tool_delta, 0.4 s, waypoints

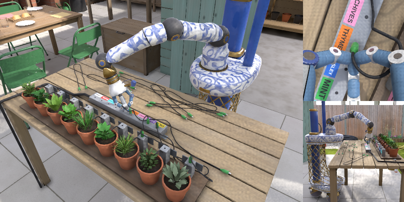R -124 668 868, 37 91 -18, -67 13 -73, 0, tips 0 -9 133, 9 4 133, -2 2 134. Base. Camera 736, -1 58 81, 100 1 0

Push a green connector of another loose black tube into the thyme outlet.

R498503507t500507495i491495494m509494493 B500500500
